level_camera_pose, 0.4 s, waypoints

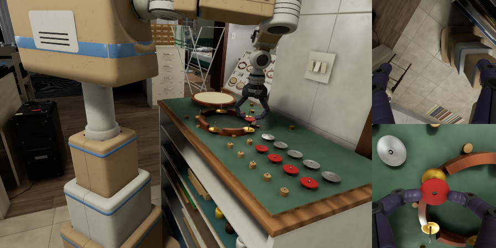R 268 335 841, 0 100 1, -98 -1 22, 34, tips 0 -25 130, 0 26 131. L -465 46 1189, 0 100 0, 88 0 -47, 126, tips 0 75 146, 0 -74 147. Base. Camera 1290, 1 40 92, 100 -3 0
R567584460500600501402499522034t500500500i500500500 L384512547500600500588500453126t500500500i500500500 B500500500

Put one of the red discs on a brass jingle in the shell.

R567589461500600501402500522019t500507496i500488495 L384511547
